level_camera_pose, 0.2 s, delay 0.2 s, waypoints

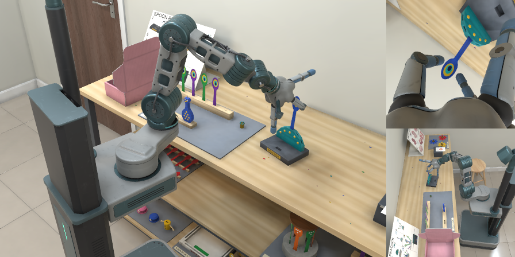R 356 769 1293, 62 66 43, -57 0 82, 45, tips 0 -33 158, 123 0 139, 0 32 157, -123 0 139. Base. Camera 973, 0 56 83, 100 1 0
R589692573562566543443500582045t500500500i500500500m500500500r500500500 B500500500

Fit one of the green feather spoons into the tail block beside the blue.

R577686574561566544442500582039t500502500i501500499m500498499r499500499 B500500501
